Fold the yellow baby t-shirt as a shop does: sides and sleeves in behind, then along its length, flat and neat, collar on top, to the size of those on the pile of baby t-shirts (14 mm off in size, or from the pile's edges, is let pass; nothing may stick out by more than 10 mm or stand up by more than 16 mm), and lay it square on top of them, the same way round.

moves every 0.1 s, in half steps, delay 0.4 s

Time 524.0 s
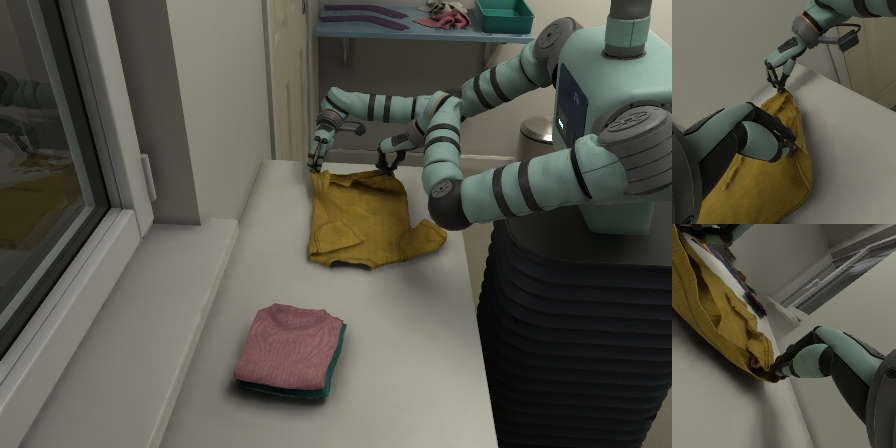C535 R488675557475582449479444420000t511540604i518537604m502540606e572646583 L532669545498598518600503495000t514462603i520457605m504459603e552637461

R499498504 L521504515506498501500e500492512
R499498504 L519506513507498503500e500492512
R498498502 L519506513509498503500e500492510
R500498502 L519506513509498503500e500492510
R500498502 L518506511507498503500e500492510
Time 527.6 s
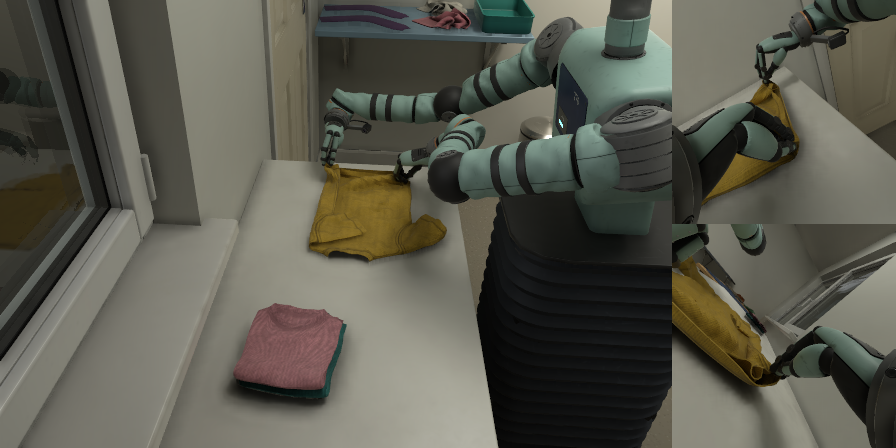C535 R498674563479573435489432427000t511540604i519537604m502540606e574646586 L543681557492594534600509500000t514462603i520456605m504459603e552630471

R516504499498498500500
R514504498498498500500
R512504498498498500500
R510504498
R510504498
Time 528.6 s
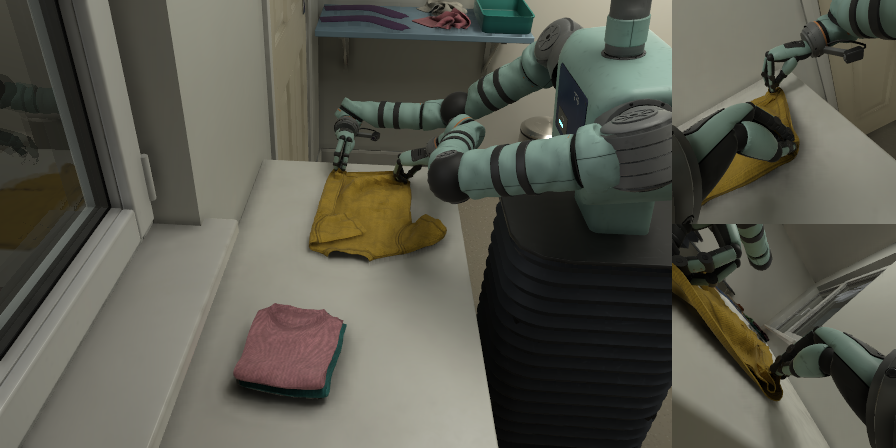C535 R504678563481570431492429430000t511540604i519537604m502540606e578649587 L543681557492594534600509500000t514462603i520456605m504459603e552630471

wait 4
L508498501
L515498503t500493497i497506498m500499500
Lt499504500i498498499m500493501
Lt499507501i499497500
L504496497t500514502i499490501m500489502
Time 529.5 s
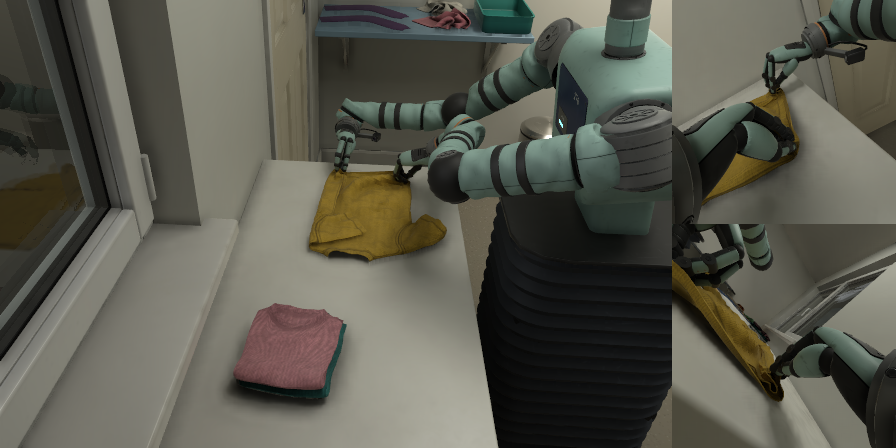C535 R504678563481570431492429430000t511540604i518537604m502540606e578650587 L544681557492594534600509500000t514462603i520456605m504459603e553630471

L506498497t500514501i499490500m500489501
Lt500508501i499493500m500492501
Lt500502500i500498500
hold
hold
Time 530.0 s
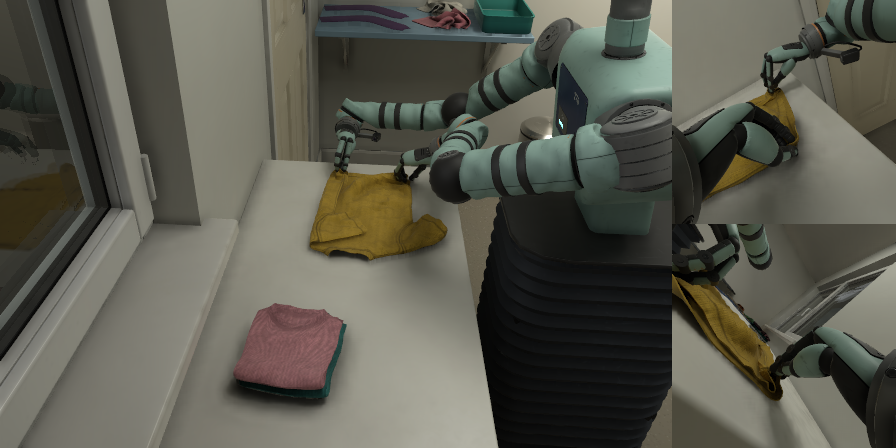C535 R504678563481570431492429430000t511540604i519537604m502540606e578650587 L545681558492594534600509501013t513473604i518448605m504448605e553630471

L502492498
L502486498m500500501
L502484500498500500500m500501500
L502484500
L502482498498500502500e497488505
L502480498e495486505
L502478498498498500500
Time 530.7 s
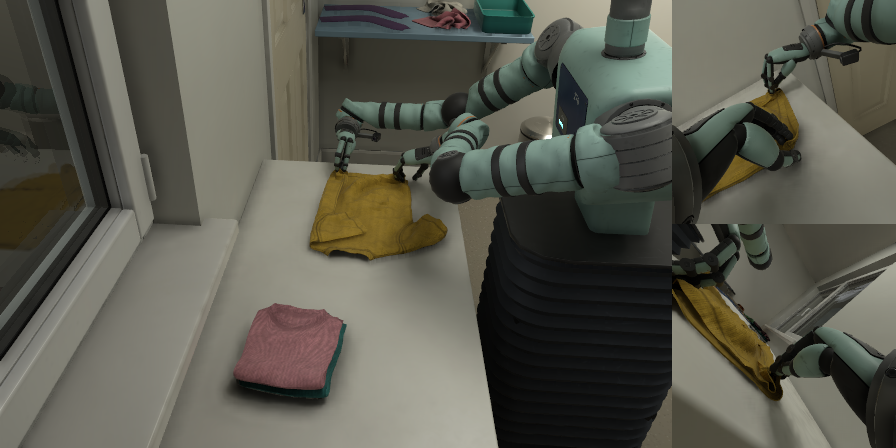C535 R504678563481570431492429430000t511540604i519537604m502540606e578650587 L545680558492594534600509500018t513476604i518446605m504444606e553630472

L499476496496498501500t500501500
L499474496496500503500e495484505
L499474492495500505500i500499500e491476506
L493470483493498507500e486466502
L488468476494496509500t500501500i500498500m500499500e482458499
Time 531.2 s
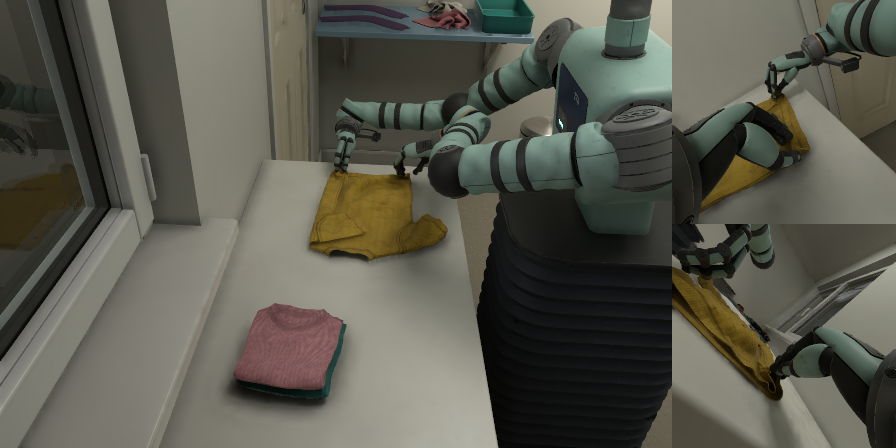C535 R504678563481570431492429430000t511540604i518537604m502540606e578650587 L545675557490594532600510501018t513476604i518446605m504445605e552627472

L484468466492496512500e483466493
L483472460490494514500t500502500m500498500e484482489
L481478459490494514500t500501500i500499500
L479488461490494514500t500501500i500499500
L479494459491492516500t500501500
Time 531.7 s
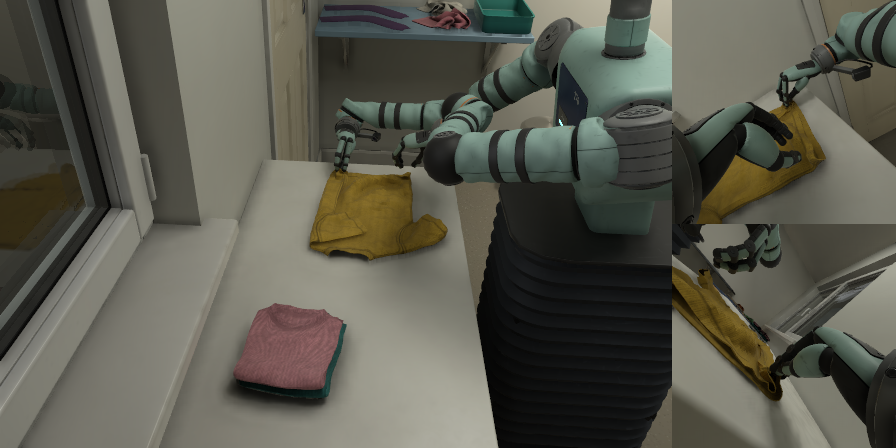C535 R504678563481570431492429430000t511540604i518537604m502540606e578650587 L543668553484595527599516502020t513477605i518444605m504445605e548619472

L478498455491492516500i500499500m500499500e497518480
L478498453491492516500t500501500e499534474
L478500453491490518500t500502500i500499500m500499500e505544471
L476502454491490518500i500499500m500499500e507548470
L476502454491490518500i500499500m500499500e509546470
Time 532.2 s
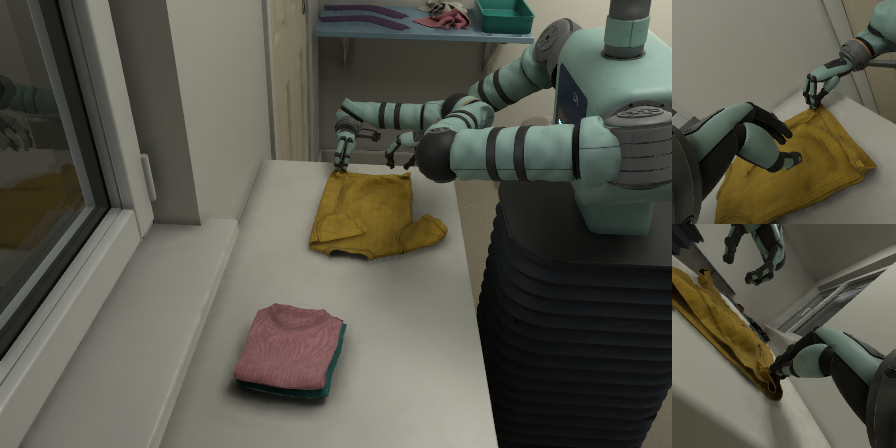C535 R504678563481570431492429430000t511540604i518537604m502540606e578650587 L536665542470594517595530506023t513478604i518443605m504443605e545619467

L476502455491490518500e511544472
L477502459491490518500i500499500e514540475
L480502465493492516500e512534478
L482504469492492514500e511528482
L483506473494492513500e511524484
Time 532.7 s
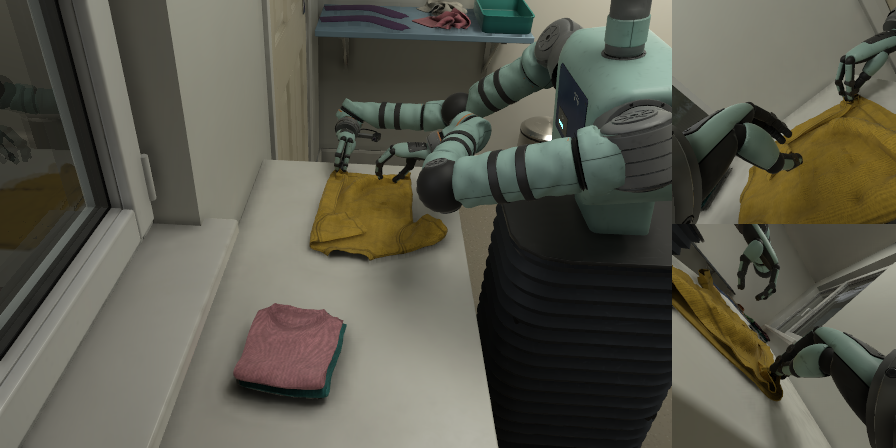C535 R504678563481570431492429430000t511540604i518537604m502540606e578650587 L527666529453588504588546511026t512480604i518441605m503441605e547632458

L483510475494494511500t500501500m500499500e510522486
L484512476494494511500e510518488
L484514480496494511500e508516490
L487514482497496509500e507512493
L489514484497496507500e505510493
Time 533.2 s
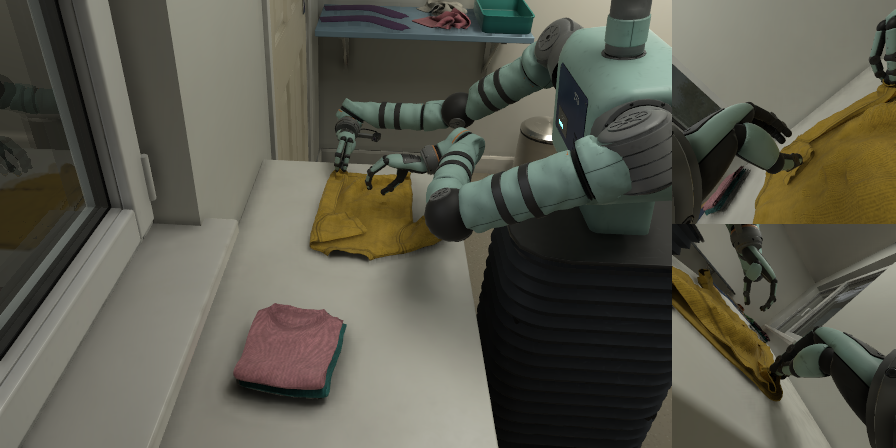C535 R504678563481570431492429430000t511540604i519537604m502540606e578650587 L521668520442582495581558513027t512480604i518441605m503441605e551640453

L491514485497496507500e504506497
L492512487497496507500e504506497
L492510489497498505500e506506497
L494508491499498504500e504506499
L497504494e502502500
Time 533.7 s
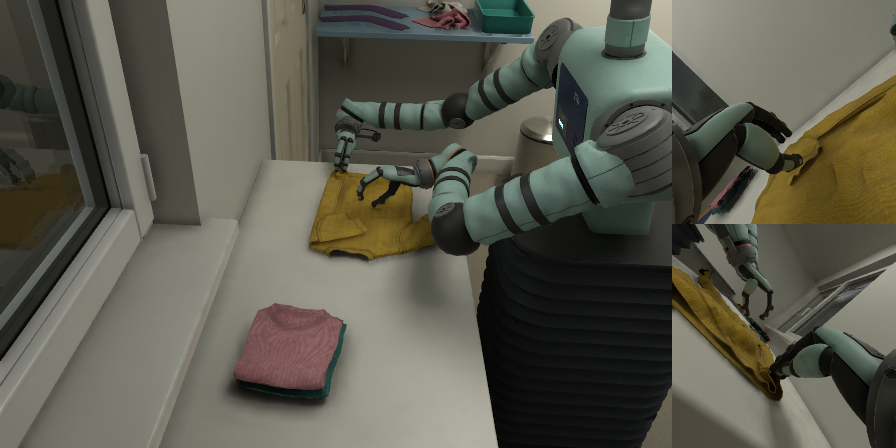C535 R504678563481570431492429430000t511540604i518537604m502540606e578650587 L517672516436576489575564515028t512481604i518441605m503440605e553644450

hold
L502496498
hold
hold
hold
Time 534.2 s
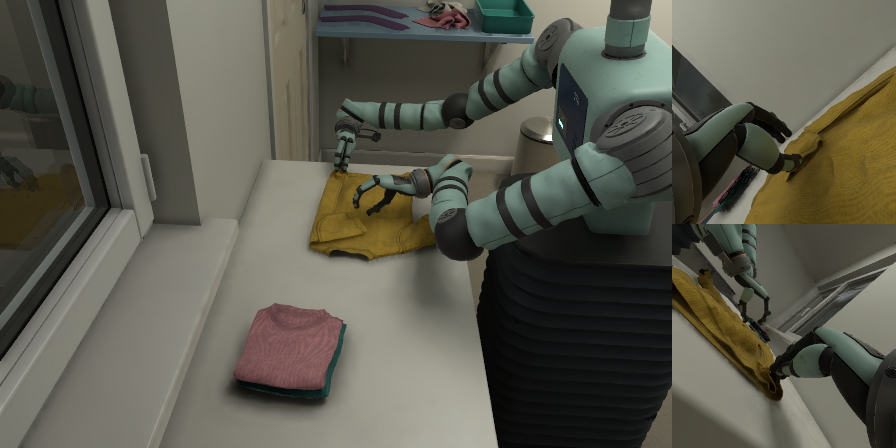C535 R504678563481570431492429430000t511540604i518537604m502540606e578650587 L515675514434574487573567515028t512481604i518441605m503440605e554646450

L499498496501498494500
L495498495502498486500
L495498493503498483500e499500494
L495498495505498483500i500499500e503506493
L495498495505498483500
L495498495505496483500t500501500m500499500e506508497
L495500495505496481500
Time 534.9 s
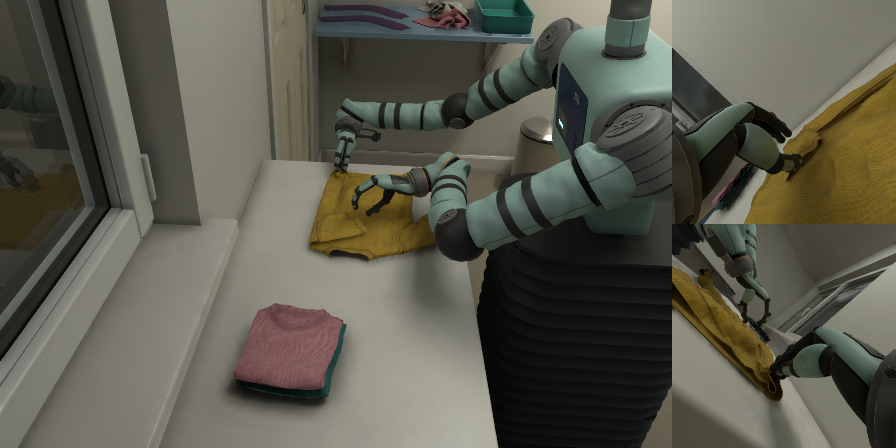C535 R504678563481570431492429430000t511540604i518537604m502540606e578650587 L515675514440579487577562516028t512481604i518441605m503440605e554646449

L495500495503498481500
L495500495505498483500
L495502495505496481500i500499500
L495502495504494479500
L495502497506494479500t500501500m500499500
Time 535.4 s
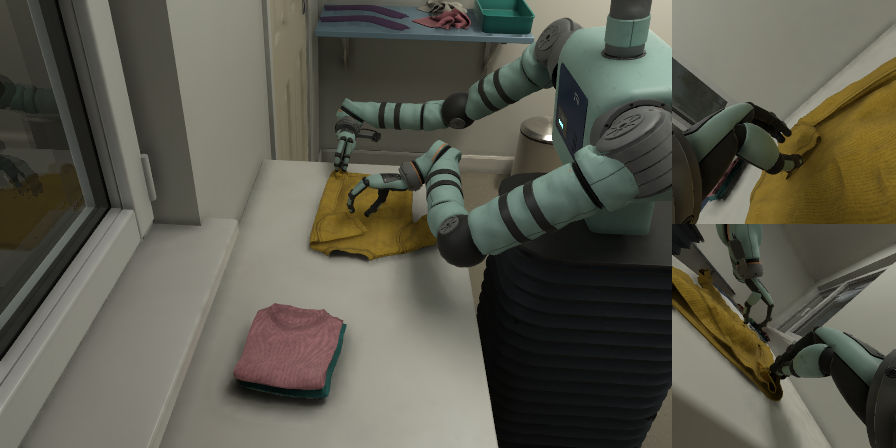C535 R504678563481570431492429430000t511540604i518537604m502540606e578650587 L513676513455589489586546521030t512482604i518440605m503439605e555648447

L495502497508496478500
L495504497507496481500
L495504497505496483500
L497504496505498483500
L499506496506500487500
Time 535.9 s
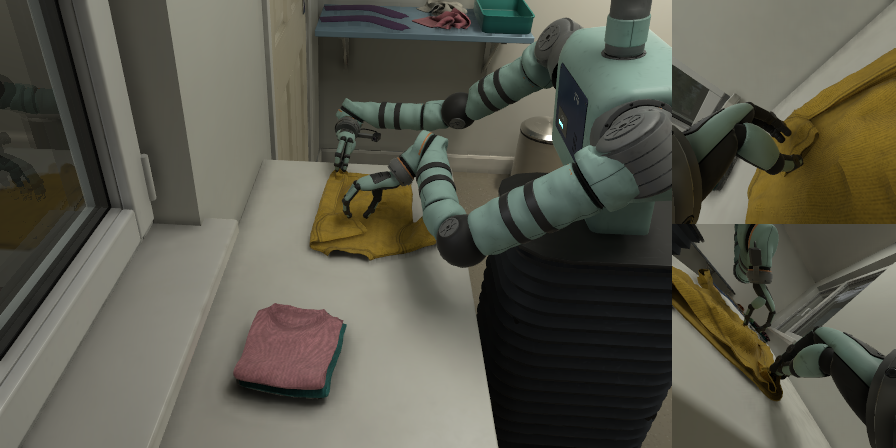C535 R504678563481570431492429430000t511540604i518537604m502540606e578650587 L512678512473596492592528527031t512482604i518439605m503439605e555648448

L499506496504500489500
L502506498503500491500
L502504498503500493500
L502502498
Lt501499500i500501500m500501500
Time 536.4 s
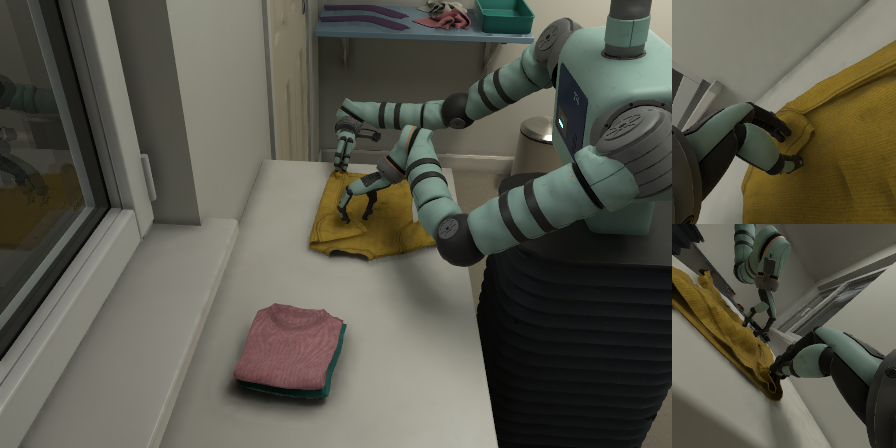C535 R504678563481570431492429430000t511540604i518537604m502540606e578650587 L511680512490599497595510530031t512482604i518439605m503438605e554647447

L500498498t501494499i500504499m500502499
L497496496t501489498i500507499m500504499
L497496496498500502500t501483496i500511498m500506499e492490499
Lt501484495i499510497m500506498
L499496496500500502500t501488496i499509497m500506498
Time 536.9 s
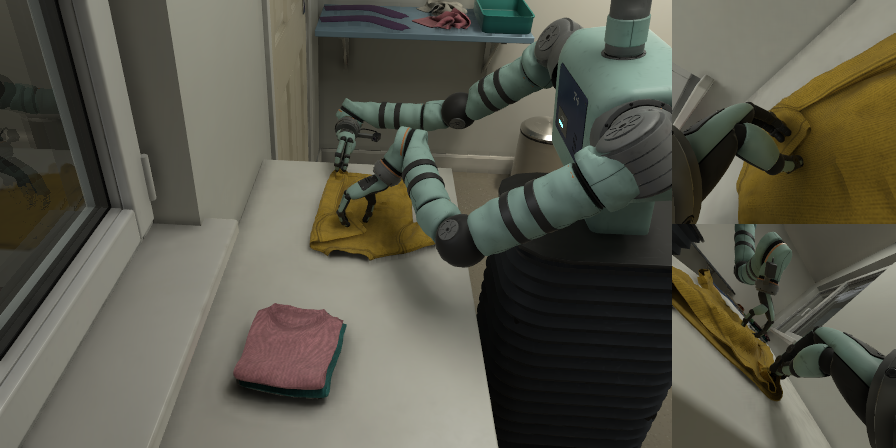C535 R504678563481570431492429430000t511540604i518537604m502540606e578650587 L511682512493600498595507530029t513481604i518440605m503439605e554647447

L497498496501500504500t501493498i500506498m500505499
L497498496
L497496496498500502500t500495499i500505499m500503500
L497496496498500502500t500494498i500506499m500503500
L499496496499500504500
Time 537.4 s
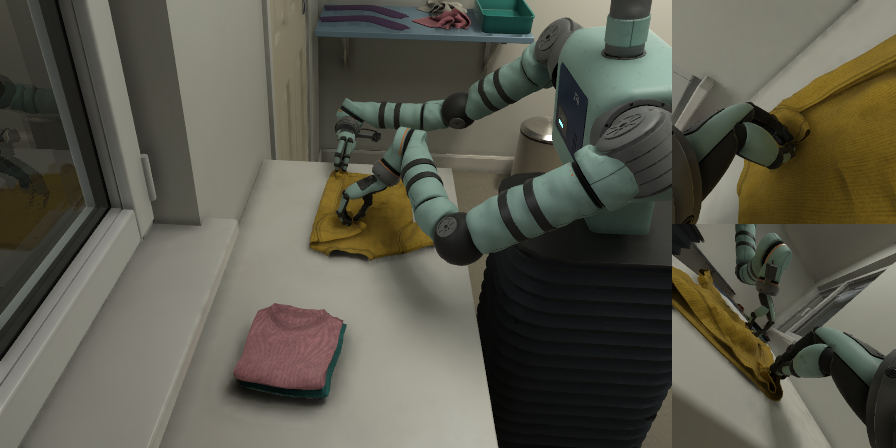C535 R504678563481570431492429430000t511540604i518537604m502540606e578650587 L510681512491600498595509530002t514464600i517452602m503447603e553646447

L497496496499500506500t500493498i499508498m500503500
L497496496t501492498
Lt501491497i499508497m500502500
Li500509497m500503500
L502496498t501490496i500510496
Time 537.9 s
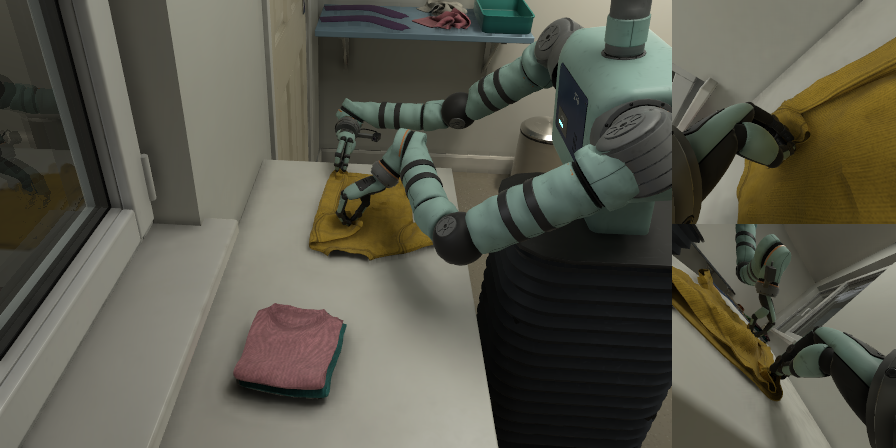C535 R504678563481570431492429430000t511540604i518537604m502540606e578650587 L509681511488599496595512530000t514463601i518452604m503451603e553646446

hold
Li500510496m500502499
Li500511496
Li499511496
hold
Lt501489495
Lm500502499
L502496498500500502500
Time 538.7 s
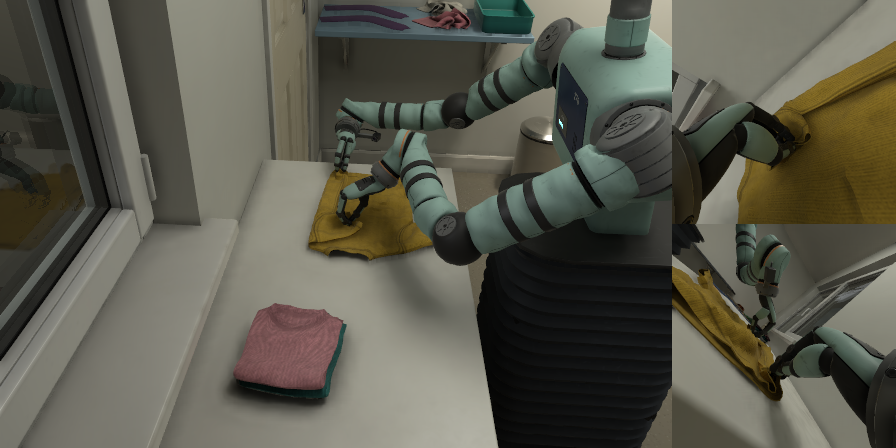C535 R504678563481570431492429430000t511540604i518537604m502540606e578650587 L508681511487599496595513530000t513463602i517453604m503455603e553646446

L504494497499500504500
L506492499497500505500
L508488499497500507500
L510488498497500509500
L512488498498502511500
L512488498498502513500
L513490496497502515500
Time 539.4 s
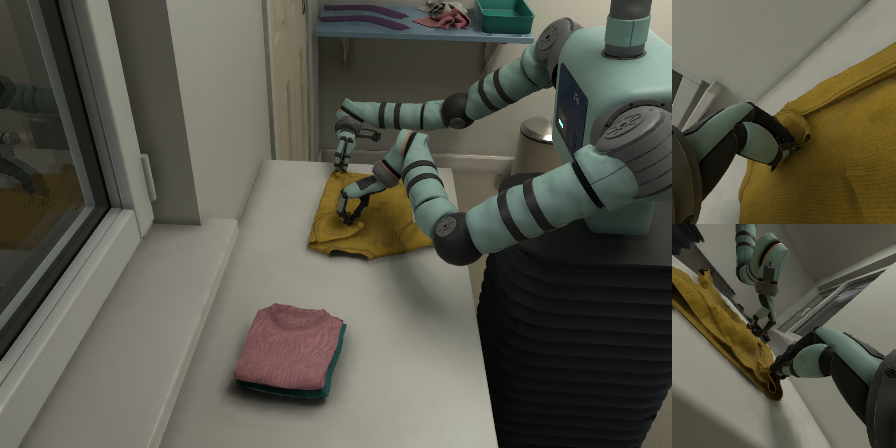C535 R504678563481570431492429430000t511540604i518537604m502540606e578650587 L509680511484599495594517529000t513463602i517453604m503455603e553646447

L514492498495502515500
L516494497495502517500
L516494497495502517500
L516494497495502519500e502502500
L518496499496504521500e500502500
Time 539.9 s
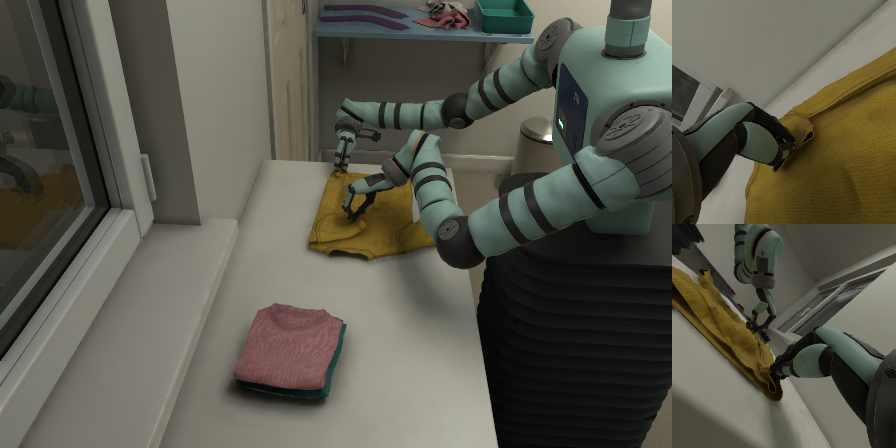C535 R504678563481570431492429430000t511540604i518537604m502540606e578650587 L511678511473596492592528527000t513463602i517453604m503455603e555648446

L518498499493504519500e504504501
L518498497493502519500
L516498497495502519500
L516500497497502517500
L514502498497502515500e514514502
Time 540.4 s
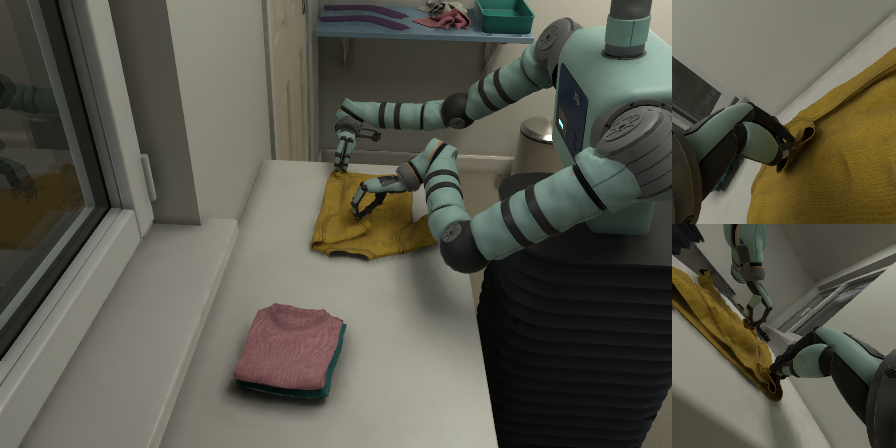C535 R504678563481570431492429430000t511540604i518537604m502540606e578650587 L515677511454588488585547522000t513463602i517453604m503455603e557650446

L514502498496502513500e517516503
L514504498498500513500e514512502
L512502498498500513500e511510502
L510502498498500511500e511508502
L508502497497500507500e510508500
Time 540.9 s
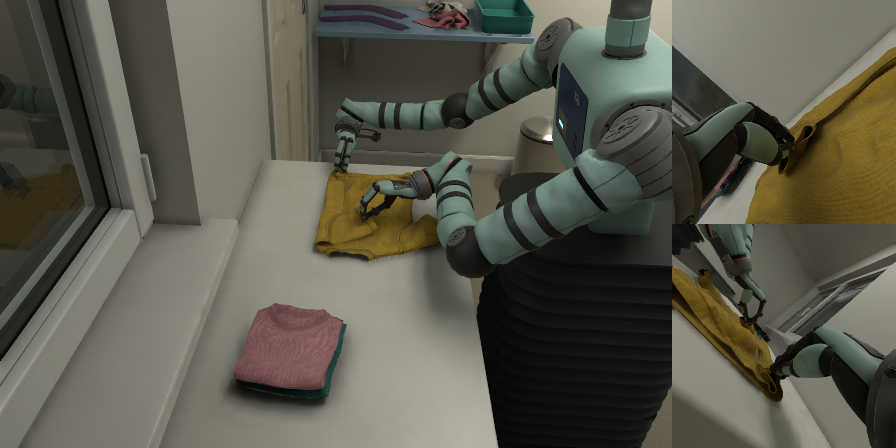C535 R504678563481570431492429430000t511540604i518537604m502540606e578650587 L518678510442580486578560519000t513463602i517453604m503455603e561654446

R502496498
hold
hold
R502500502500498498500 L504502499500500502500
R503502506 L504506499501500504500
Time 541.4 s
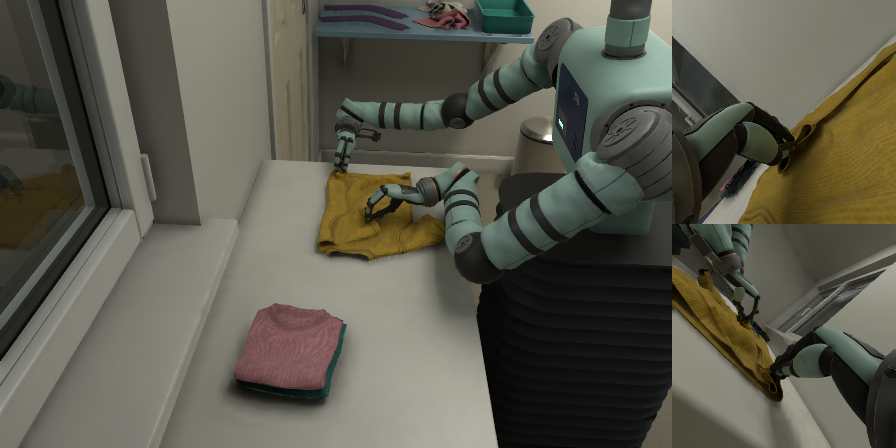C535 R504678563481570431492429430000t511540604i518537604m502540606e578650587 L520679510435574484572567517000t513463602i517453604m503455603e564656446

R503502506500496498500 L504506497e510508500
R503500504499496496500t504517493 Lt502489496m501502500e510508498
R501494494t503510496i498496498m502497497 L497494496t501494498i500507498m501499501
R500488486t502496500i500506501m502505499 L493486497t500504501i501500500m500495501
Rt502488500i500514502m501512500 L495488497t500511502i500495500m500493501
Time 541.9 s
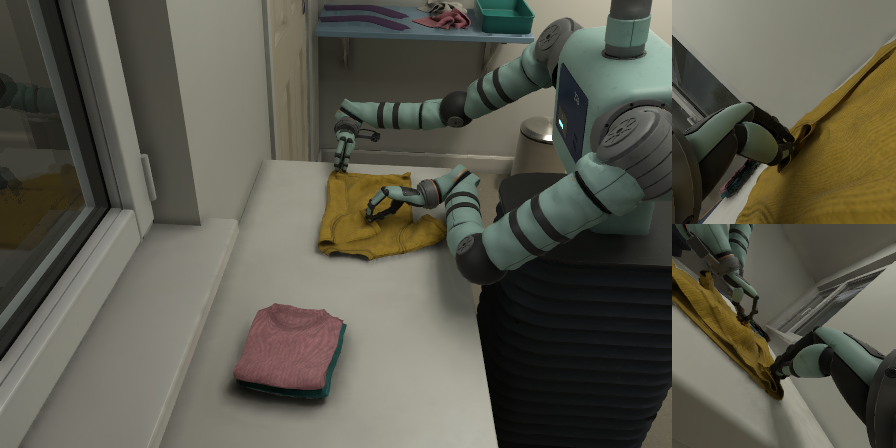C535 R504680564483570431492429430000t511540604i519537604m502540606e576648587 L520680510434573484571568518000t513463602i517453604m503455603e565657446

R501492496t502493501i500506502m501500500 Lt500510502i500496500m500495501
Rt502488501i500506501m501504500 Lt500511502i500493501m500494501
R501494496t502484501i499507500m501509500 L500494498t500506501
Rt500489500i500508499
Rt500494500m500507500 L502496498m500499500
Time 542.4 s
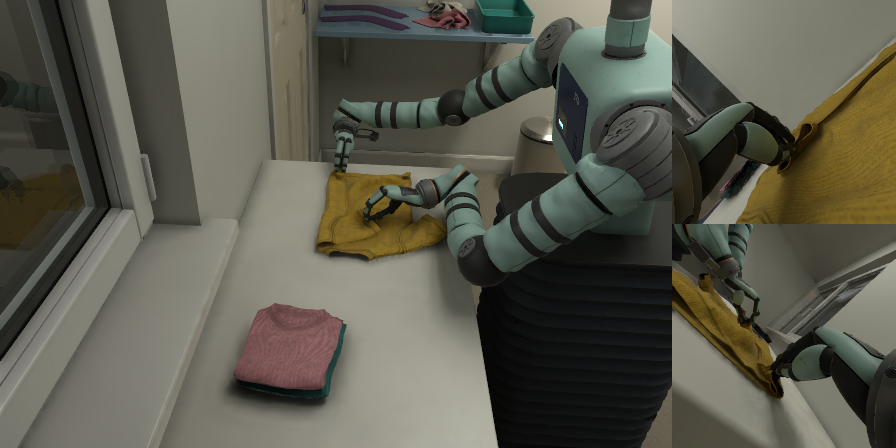C535 R504679563485570431492429430000t512537603i518547606m503546605e575647586 L519679510434573484571568518009t513470604i518450605m504449605e565657446

R505496503i500503500 L508496499
R504494511 L514496502
R505492515 L517496503
R505492517 L519494503
R505490519 L521492502
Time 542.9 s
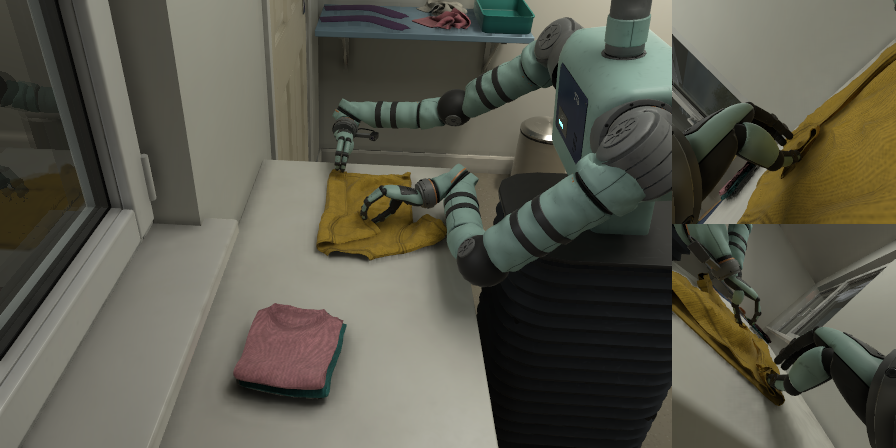C535 R503678563485570430492429430018t513524604i518554605m504555605e575647586 L519678510434573484571568518018t513476605i518445605m504445605e565657446

R507486519 L520490500
L514492500
R504494501
L502496498
hold
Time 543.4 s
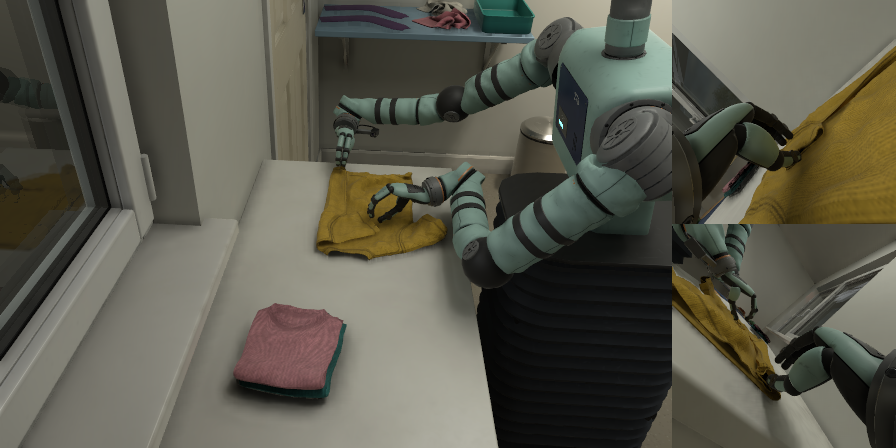C535 R504677569485570430492429430018t513524604i518554605m504555605e575645589 L524677511434573484571568517019t513476605i518445605m504445605e568659447

hold
R506494499502502500500 L504494497
R508490501504504499500t500499500i500501500 L506492497500500498500
R509488503504506499500 L506490497501500496500
R509488505504506499500m500501500 L506488497501502496500i500499500
R511488504506508499500 L507488495501502494500
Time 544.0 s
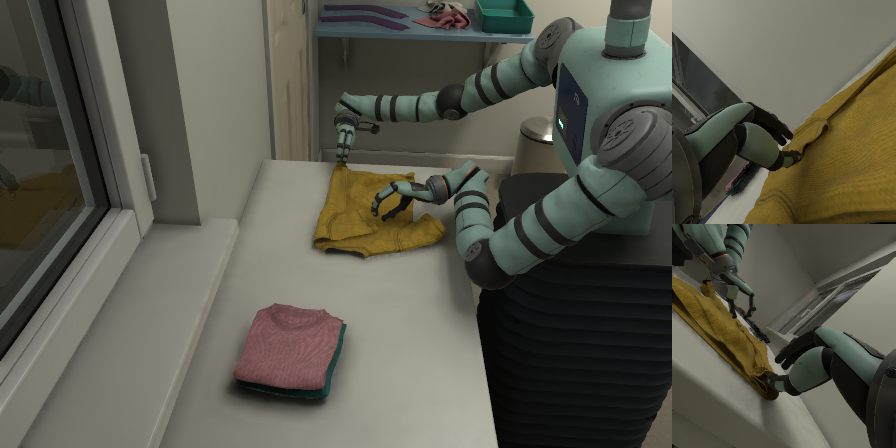C535 R505676569485571431491429430018t513524604i518554605m504555605e575645589 L525677511434573484571568518019t513476605i518445605m504445605e569660447

R513488504506510499500i500501500 L507488495501500494500t500501500m500499500
R515488503506512499500 L509486494501500494500
R517486503506512499500t500499500i500501500m500501500 L511486496503500491500m500499500
R518486501508514499500e537522502 L511488494503500491500t500501500
R520486499508516497500t500498500i500501500 L511486494503502491500i500499500m500499500
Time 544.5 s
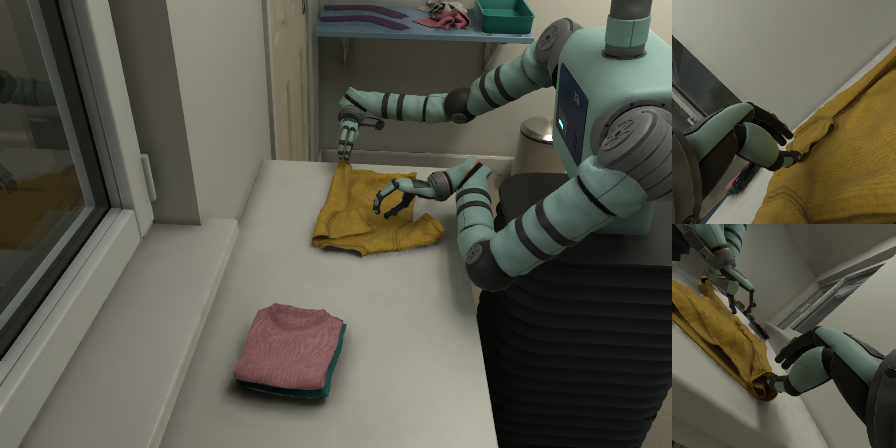C535 R506674571481574435486433427020t513523604i518555605m504556605e583650592 L526675510437577486575564517019t513476605i518445605m504445605e569660446

R522488496509518494500 L513486494502502489500
R523488494511520494500i500501500m500501500 L513486494502500487500t500501500i500499500m500499500
R527488493511524492500 L515488493504500487500
R529488491513526492500t500499500i500501500 L517488493504502487500t500501500i500499500m500499500
R532488488512528490500 L519488493504502487500
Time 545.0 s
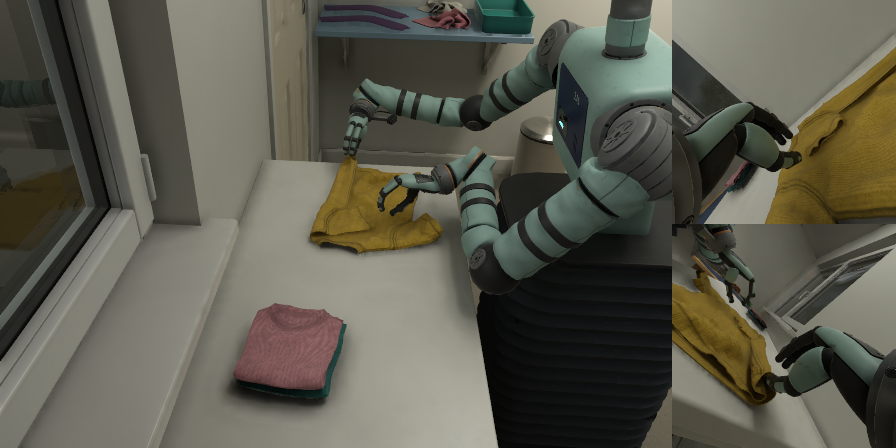C535 R511672572475580445473440425022t513522604i518557605m504557605e595656594 L529672509445582488580557518021t513477605i518444605m504444605e571662445

R534490488512530490500m500501500 L521488492503502485500t500501500i500499500m500499500
R534490488512530488500 L523488492503502483500
R536490488512532486500t500499500i500501500 L523488490503502485500t500501500i500499500m500499500
R534490488510534486500e546510494 L523490490503504485500
R532492486510534488500t500499500m500501500e539510489 L521492492503504483500t500502500i500499500m500499500
